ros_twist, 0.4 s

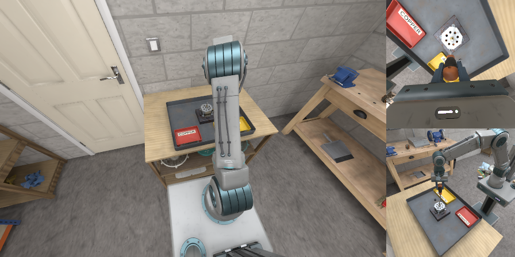R 623 -144 260, 0 0 -100, 86 -52 0, 31. Base. Camera -4 135 756, 60 -13 -79, -21 -98 0

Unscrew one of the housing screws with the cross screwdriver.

twist: {linear: {x: 0.003, y: 0.002, z: 0.000}, angular: {x: 0.03, y: -0.01, z: 2.21}}
gripper: {position: 0.000}
cmd_vel: {linear: {x: 0.000, y: 0.000}, angular: {z: 0.000}}
